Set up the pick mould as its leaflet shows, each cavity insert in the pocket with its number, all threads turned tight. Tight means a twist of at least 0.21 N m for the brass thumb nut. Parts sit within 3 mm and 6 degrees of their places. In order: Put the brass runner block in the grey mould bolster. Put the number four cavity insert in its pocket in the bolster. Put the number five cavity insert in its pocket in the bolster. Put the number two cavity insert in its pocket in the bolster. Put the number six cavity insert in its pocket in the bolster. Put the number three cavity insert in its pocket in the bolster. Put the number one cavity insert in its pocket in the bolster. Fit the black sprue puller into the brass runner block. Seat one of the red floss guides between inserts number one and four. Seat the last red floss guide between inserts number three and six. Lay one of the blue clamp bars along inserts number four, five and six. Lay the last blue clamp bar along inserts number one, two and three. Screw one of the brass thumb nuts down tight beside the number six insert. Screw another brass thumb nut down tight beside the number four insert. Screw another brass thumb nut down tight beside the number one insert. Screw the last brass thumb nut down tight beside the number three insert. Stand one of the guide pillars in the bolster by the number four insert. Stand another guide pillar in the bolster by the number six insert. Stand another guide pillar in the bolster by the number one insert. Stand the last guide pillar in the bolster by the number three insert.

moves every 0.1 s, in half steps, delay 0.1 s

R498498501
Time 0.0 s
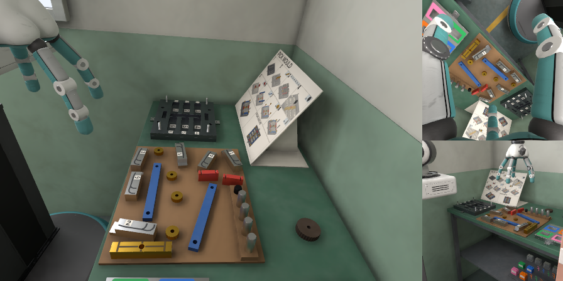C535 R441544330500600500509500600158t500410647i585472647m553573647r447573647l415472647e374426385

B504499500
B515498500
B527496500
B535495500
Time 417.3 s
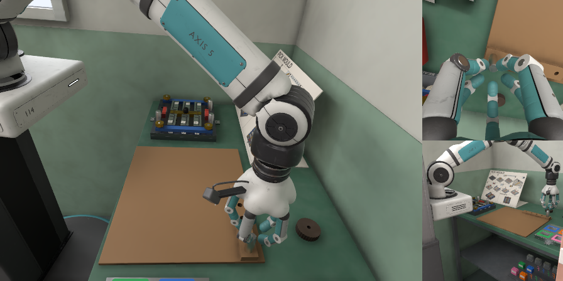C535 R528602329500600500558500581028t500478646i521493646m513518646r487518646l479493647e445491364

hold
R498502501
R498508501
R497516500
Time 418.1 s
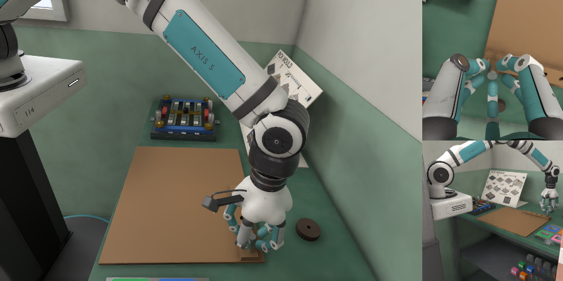C535 R528609329500600500558500581028t500478646i521493646m513518646r487518646l479493647e447493364

R497510500
hold
hold
R498498501
hold
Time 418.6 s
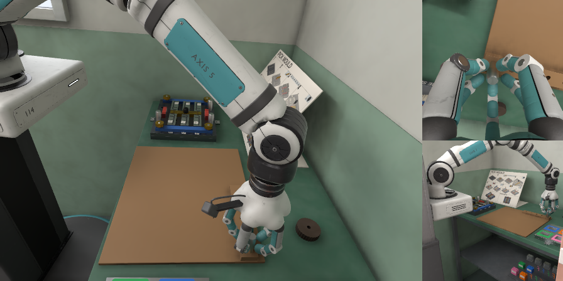C535 R528611329500600500558500581028t500478646i521493646m513518646r487518646l479493647e447495363

Rt500501500m499499500r501499500l502500500
Rt500504500i496501500m498496500r502496500l505501500
Ri493502500
Rt500504500i496501500m497496500r503496500l505502500
Rt500504500i496501500m497496500r503496500l505502500
Rt500504500i496501500m497496500r503496500l505502500
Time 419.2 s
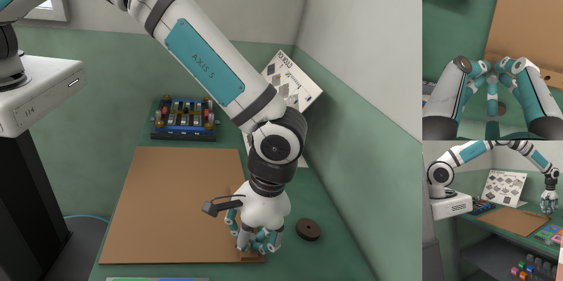C535 R528611329500600500558500581020t500482646i516495646m511515647r489514647l483494647e447495363

Rt500501500i499500500m499499499r501499499l502501499
Rt500508495i488504493m492489492r508489492l513505492
Rt500516490i478507484m485480484r514480484l524508483
Rt500516490i477508484m485480484r514480484l524508483
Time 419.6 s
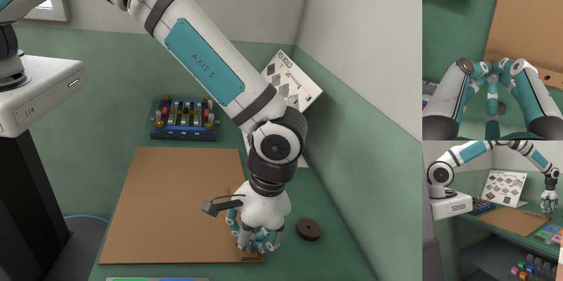C535 R528611329500600500558500581016t500484646i515495646m510513647r490513647l485495647e447495363

Rt500512493i482506488m488484488r512484488l520507487
Rt500513492i482507488m488483487r513484487l520507486
Ri481507487l521507486
Rm487483486r513483487
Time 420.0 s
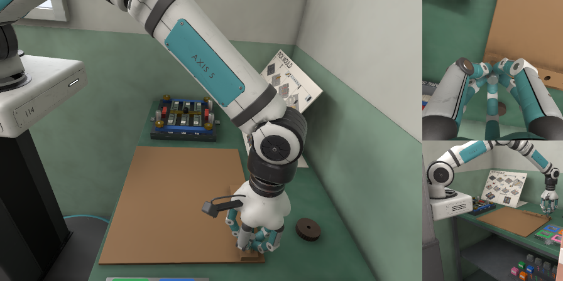C535 R528611329500600500558500581014t500485645i514495646m509512646r491512646l486495646e447495363

R497490500
R497478500
R498460501
R497446502
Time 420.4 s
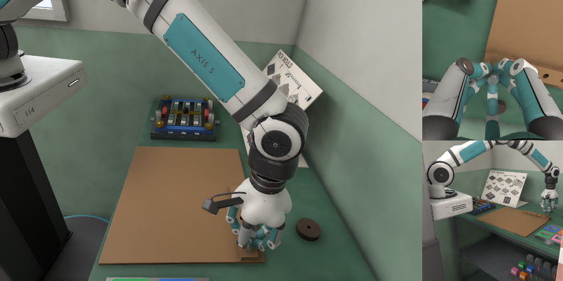C535 R528608329500600500558500581014t500485645i514495646m509512646r491512646l486495646e447494363

R494438509t500516490i478508484m485480483r515480484l524508483
R489442522t500518489i475509481m484478481r516478481l527509480
R479454544t500520487i472510479m482476478r518476478l529510477
R470470565i473510479
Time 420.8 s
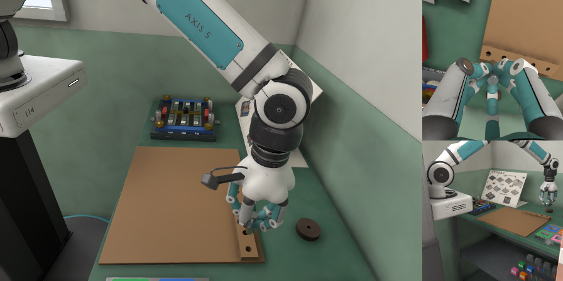C535 R526596333500600500558500581014t500485645i514495645m509512646r491512646l486495646e443487366

R461484586t500519487
R454494598
R451498603
R450498606t500520487i472510478m482475477r518476477l529510477
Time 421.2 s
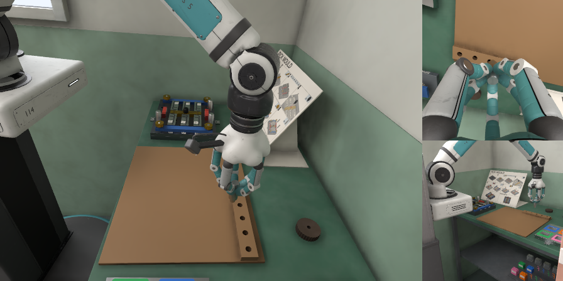C535 R517594352500600500558500581014t500486645i514495645m509512646r491512646l486495646e437476375

R450498606
R452498605m482474476r519475477l530510476
R452496605
R452496605
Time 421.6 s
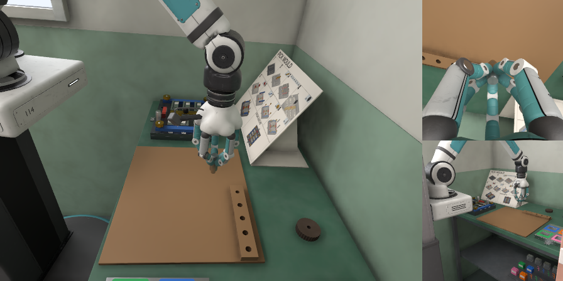C535 R507594375500600499558500581013t500486645i514495645m509512646r491512646l486495646e429467385

R449498605
R449498605
R451498603
R451498603
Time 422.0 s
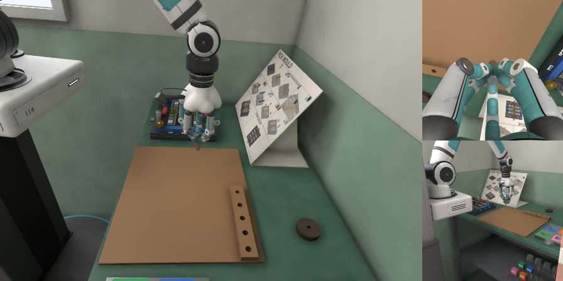C535 R496594398500600499558500581013t500486645i514495645m509512646r491512646l486495646e422462394

R451498603
R452498605
R452498605
R451498603
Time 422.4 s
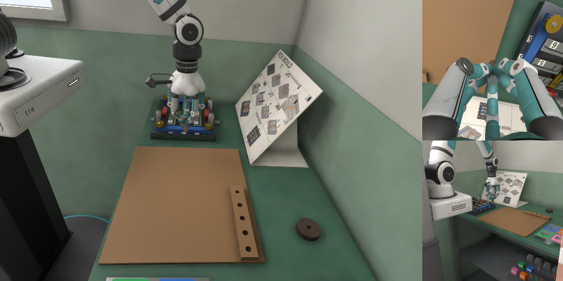C535 R486594422500600499558500581013t500486645i514495645m509512646r491512646l486495646e416459403

R451498603
R451496603
R452496605
R452498605
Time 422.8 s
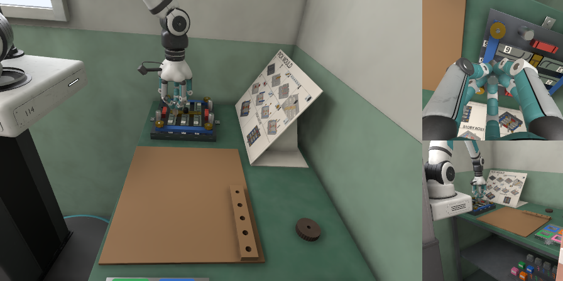C535 R475594445500600499558500581013t500486645i514495645m509512646r491512646l486495646e412458411

R451500603
R452504602
R454516598501498502500i472511477r518476477
R459528588
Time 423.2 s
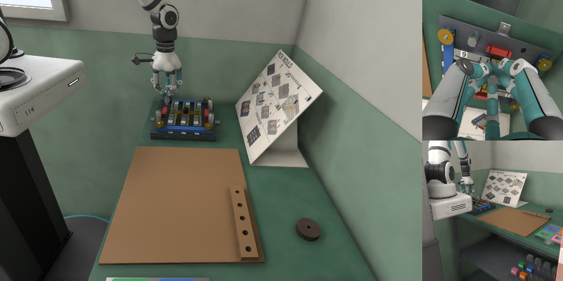C535 R465595467500600499558501581013t500486645i514495645m509512646r491512646l486495646e409459420

R468538566
R478540545
R487532524l529511476
R496520508
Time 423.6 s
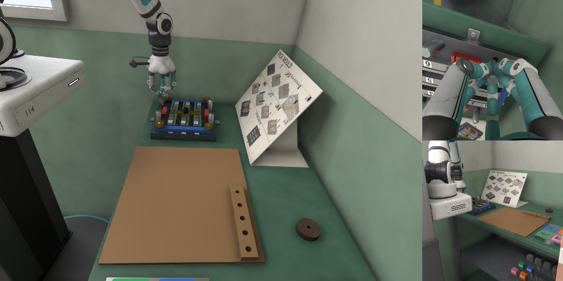C535 R458604481499600499557501582013t500486645i514495645m509512646r491512646l486495646e411465430

R497508500
hold
hold
hold
hold
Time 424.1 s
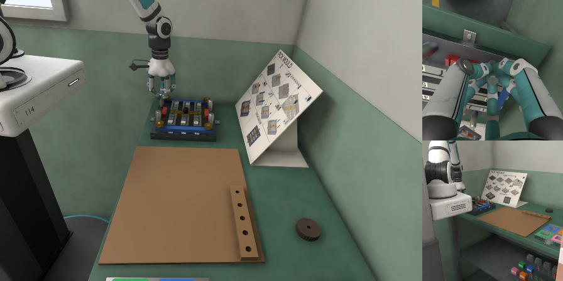C535 R458606481499600500557501582013t500486645i514495645m509512646r491512646l486496646e412466432

hold
R499498496
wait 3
R500498500
R501500502500500497500
R500502500
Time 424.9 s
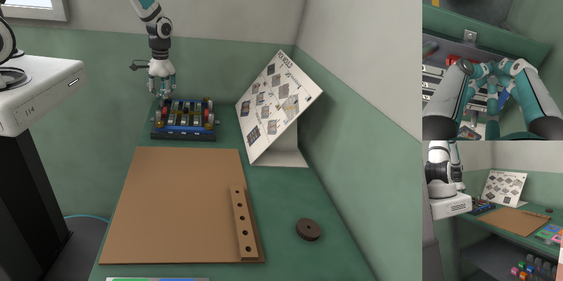C535 R458606481499600500557501582013t500486645i514495645m509512646r491512646l486496646e412466432

R499502498
R499502498
R499504498
R499506498
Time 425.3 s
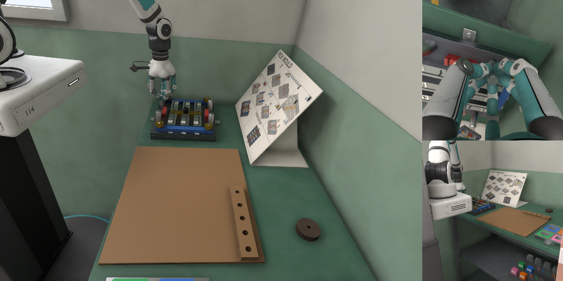C535 R459607482500600500557500582013t500486645i514495645m509512646r491512646l486496646e413467433

R499508498
R498508497
R498506497
R498504497
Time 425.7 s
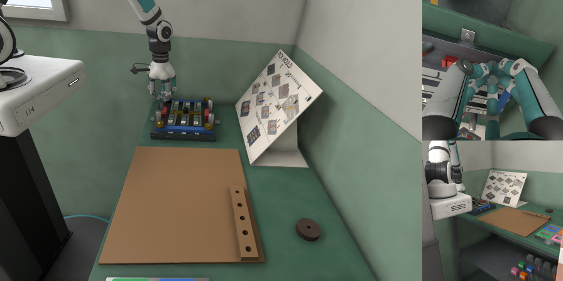C535 R459609482501600500557500582013t500486645i514495645m509512646r491512645l486496646e413468434

hold
Rr519476478l529510478
hold
hold
Rt500510494i484506490m490486489r510487490l516506490
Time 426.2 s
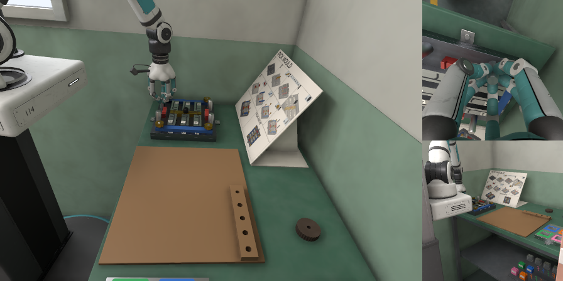C535 R459610482501600500557500582013t500486645i514495645m509512646r491512646l486496646e414468434

Rt500501500i499500500m500499500r500499500l501500500
Rt500499500i501500500m500501500r500501500l499500500
hold
Rt500499499i500500499m500500499r500500499l500500499
Ri500500499r500500499l500500499
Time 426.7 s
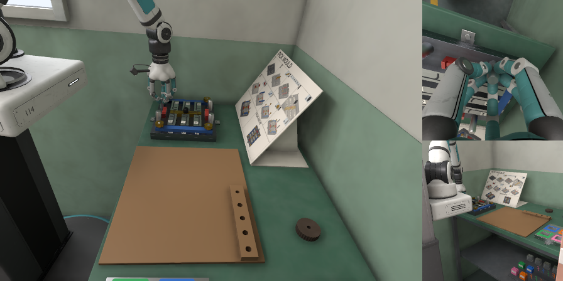C535 R459609481501600500557500582018t500483646i516495646m510514646r490514646l484495647e414468434

Rt500496499i503499499m502502499r498502499l497499499
Ri503499499m502503499r498503499l496499499
Rt500498500i503499500r498502500l497499500
Ri501500501m501502501
Rt500499501i501500501m501501501r499501501l498499501
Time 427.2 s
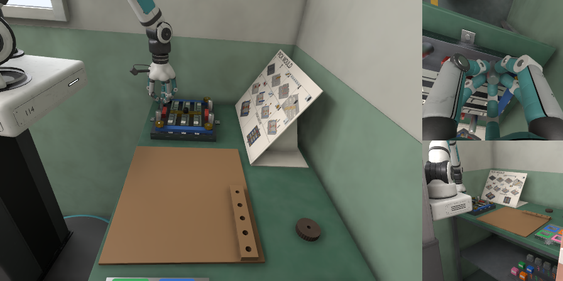C535 R459609481500600500557500582025t500480645i519494645m512517645r488516645l481494646e414468434

Rt500498501i501500501m501501501r499501501
Ri502499501r499501501
Rt500498501
Rr500501500
R497494500t500496500i504499500m503504500r498504500l496499500
R497486500501500502500t500492500i507498500m505506500r495507500l492497500
R499470498t500490500i510497500m506509500r494509500l490497500
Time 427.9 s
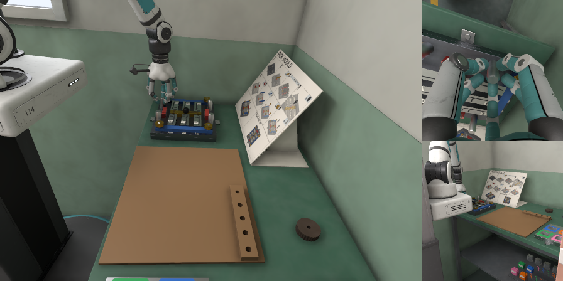C535 R459609482500600500557500582032t500476646i523493646m514519646r486519646l478493646e414468434

R499450496t500489500i511496500m507509500r493509500l489496500
R499430491t500489500i512496500m507510500r493510500l488496500
R500414486t500489500i512496500m507510500r493510500l488496500
R499406481t500489500i512496500m507510500r493510500l488496500
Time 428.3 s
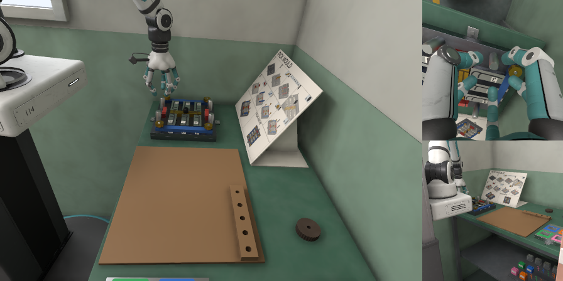C535 R459597481500600500557500582059t500462646i535489646m522530646r478530646l465488646e410463429

R500402476t500489500i511496500m507510500r493510500l489496500
R499402471t500489500i511496500m507509500r493509500l489496500
R498404470t500489500i511497500m507509500r493509500l489497500
R498408470t500492500m505507500r495507500
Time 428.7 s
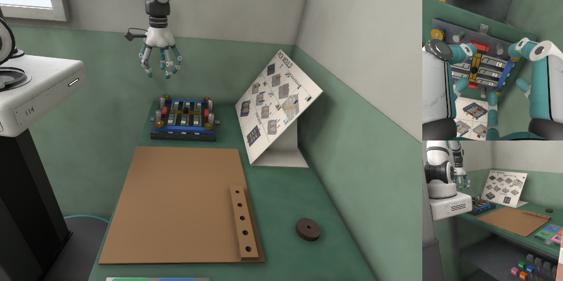C535 R459576475500600501557499582086t500448646i548484646m530541646r470541646l452484646e400455418

R500416468i505499500l495499500
R499432471
R498452477
R499470481
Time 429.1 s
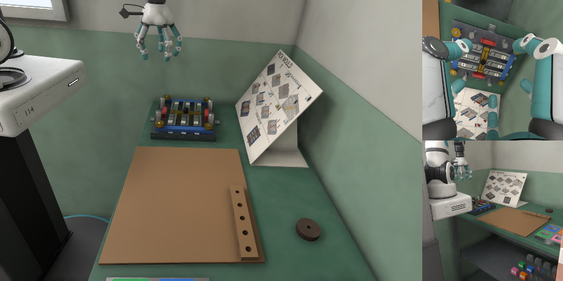C535 R459559469500600501557499582099t500442646i555483646m534547646r466547646l446483646e392451408

R501486487
R500496493
hold
hold
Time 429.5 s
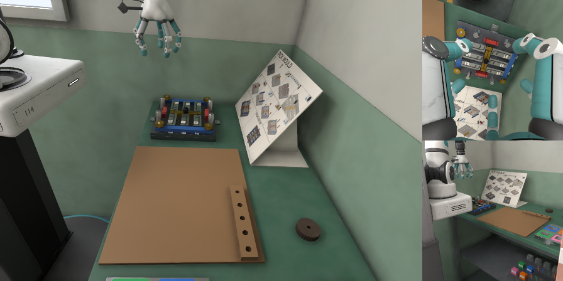C535 R459557467500600500557500582099t500442646i555483646m534547646r466547646l445482646e390451406

hold
hold
hold
hold
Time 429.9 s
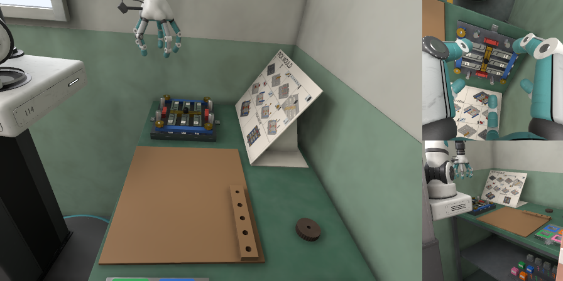C535 R459557467500600500557500582099t500442646i555483646m534547646r466547646l445482646e390451406

hold
hold
hold
hold
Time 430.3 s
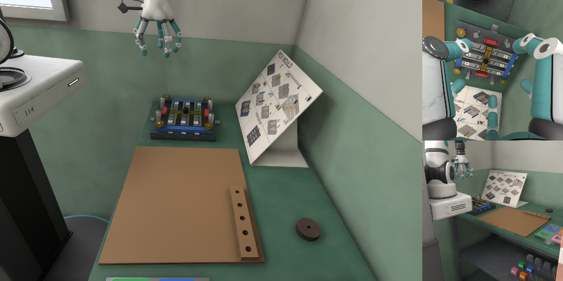C535 R459557467500600500557500582099t500442646i555483646m534547646r466547646l445482646e390451406

done
